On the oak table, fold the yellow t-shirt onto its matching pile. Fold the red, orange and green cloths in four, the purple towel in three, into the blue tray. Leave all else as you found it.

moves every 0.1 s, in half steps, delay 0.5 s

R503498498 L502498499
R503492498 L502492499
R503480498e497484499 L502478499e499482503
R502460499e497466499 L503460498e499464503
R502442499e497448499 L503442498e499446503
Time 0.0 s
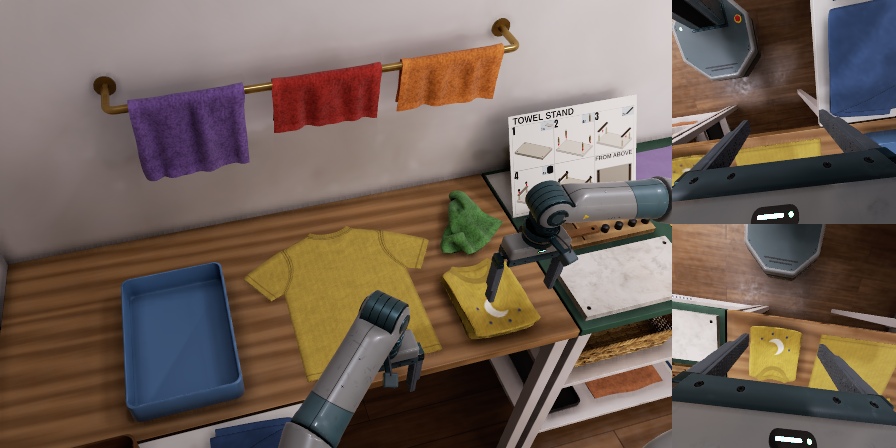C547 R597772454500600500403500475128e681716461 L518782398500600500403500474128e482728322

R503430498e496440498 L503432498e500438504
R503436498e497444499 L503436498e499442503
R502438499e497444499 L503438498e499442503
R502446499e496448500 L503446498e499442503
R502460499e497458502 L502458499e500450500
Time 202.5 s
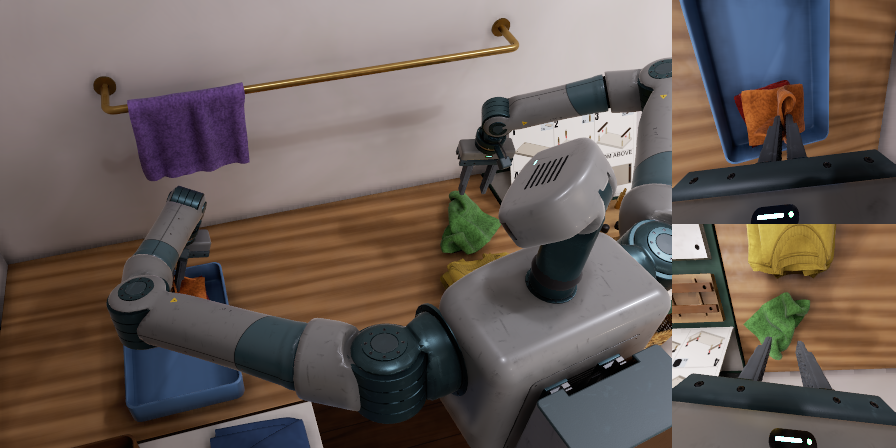C547 R586781542496599514400497492045e663679508 L400798476471595490409469471008e418713399

L527528509496504519500
L528528511496504519500
L530528510496504519500
L527526509495504518500e533520545
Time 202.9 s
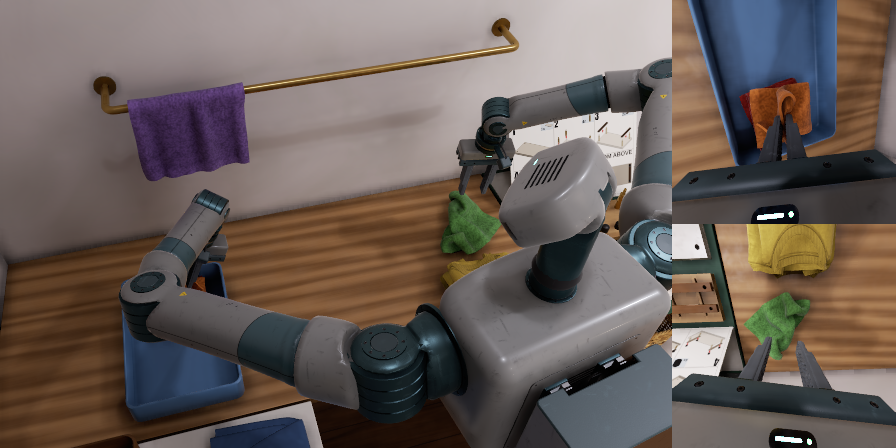C547 R586781542496599514400497492045e663679508 L405802478462592488412460474008e421716404

L520518506
L511510502498502508500
hold
hold
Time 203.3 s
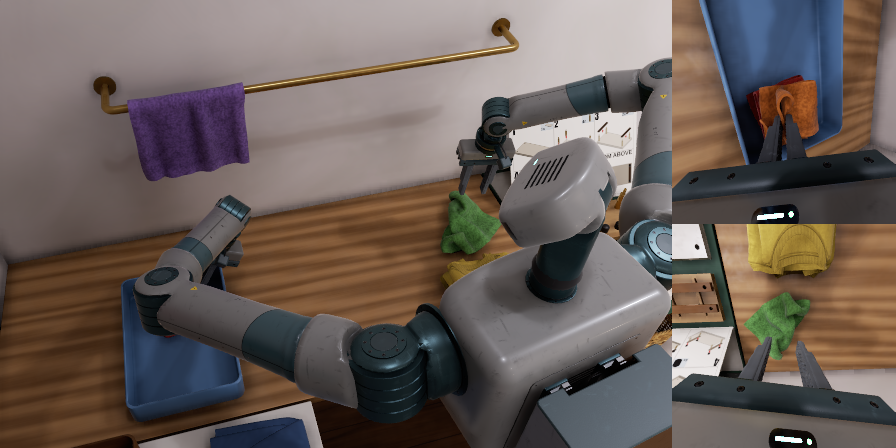C547 R586781542496599514400497492045e663679508 L409807480453587487416451477008e425720409

hold
hold
hold
hold
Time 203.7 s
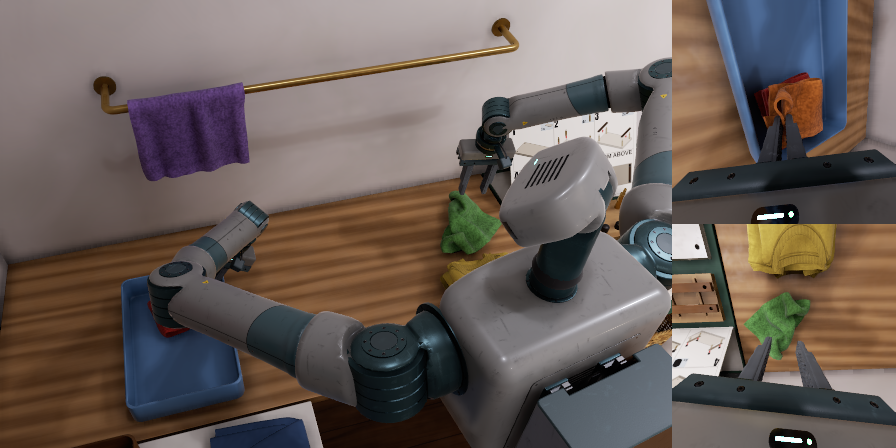C547 R586781542496599513400497492045e663679509 L413811481446583485420444479008e429722414

L499500498
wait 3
L487484491504498491500
L477470486506496480500
L467458481509494473500
L464454480510494470500
L462452481509492469500
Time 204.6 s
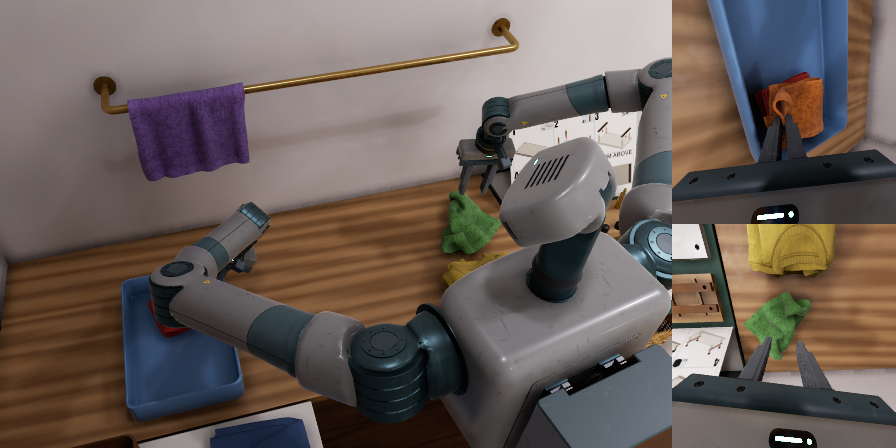C547 R586781542496599513400497492045e663679509 L413811481446583486420444479008e429722415

L462452481510492468500
L462456481512490466500
L461458480514488465500
L461458480514488465500
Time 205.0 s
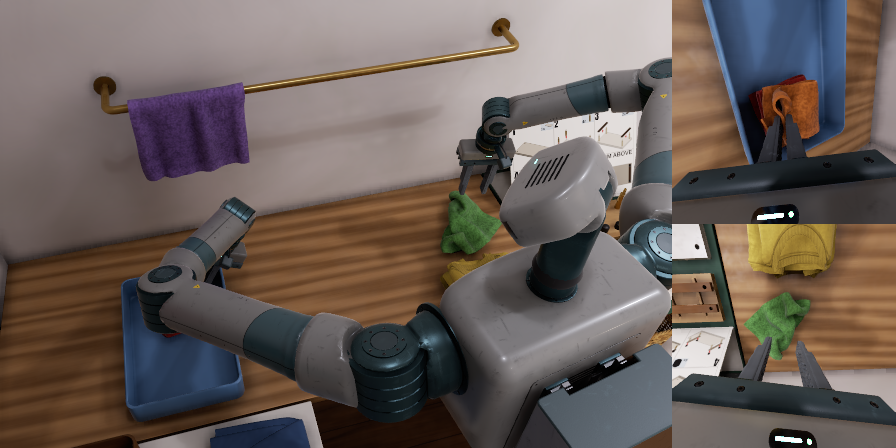C547 R586781542496599513400497492045e663679509 L409807479455588487415453476008e425720410

L461458480515486464500
L462458481515486464500
L462460481515486464500
L465468482516486466500
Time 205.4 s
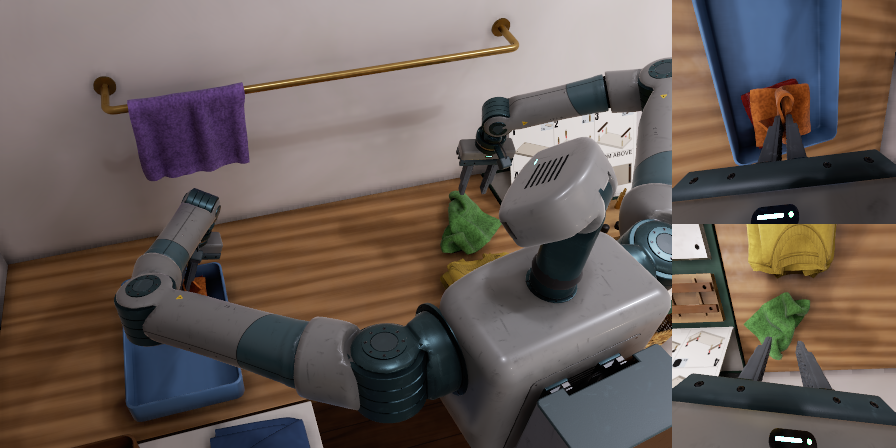C547 R586781542496599513400497492045e663679509 L403800477471595490410470470008e420715401

L469476482517484468500
L472482482518482469500
L474484481518480469500e493500478
L474484481518480469500
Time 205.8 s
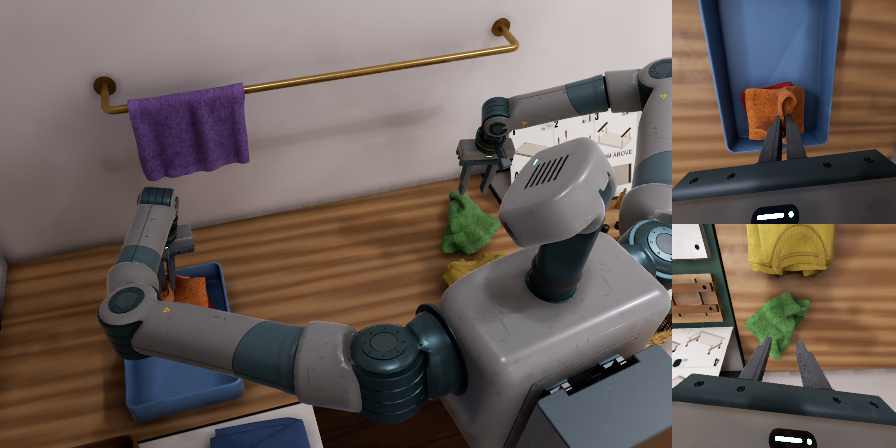C547 R586781542496599514400497492045e663679509 L397794474491600496408490461008e416712393

L472484482518480469500
L472484482518480469500
L474486486520482471500
L483488487515486479500
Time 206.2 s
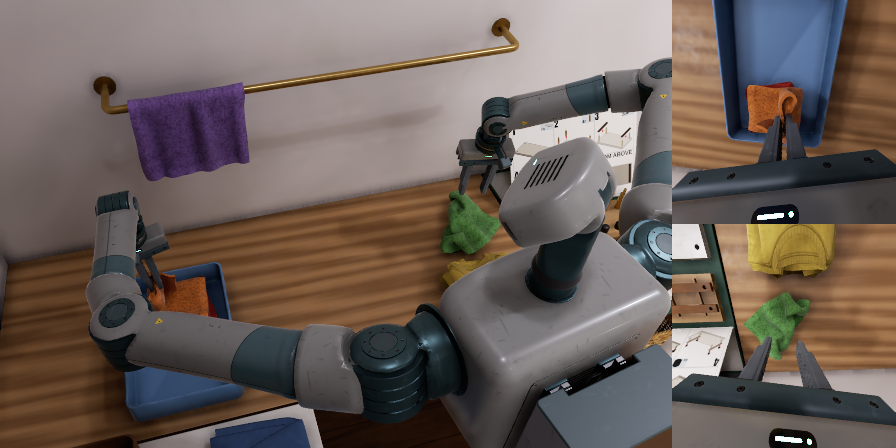C547 R586781542496599514400497492045e663679509 L391791471509599505412510453008e414712388

hold
hold
hold
hold
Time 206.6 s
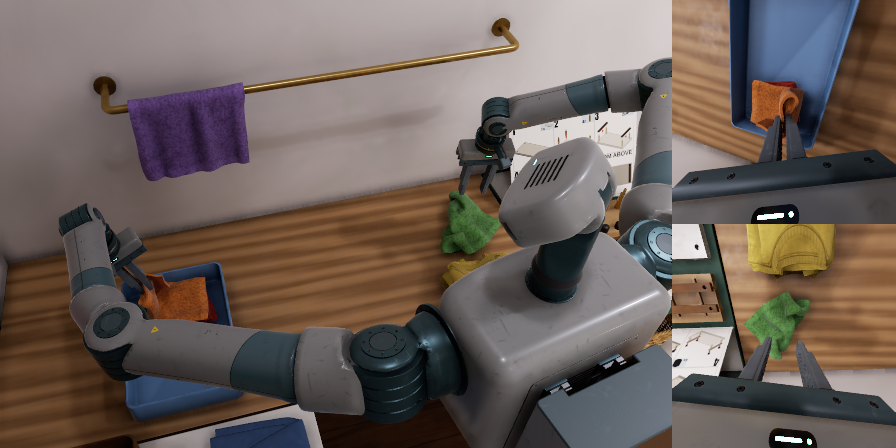C547 R586781542496599514400497492045e663679509 L387788468524596517421529446008e413712384

hold
hold
hold
hold
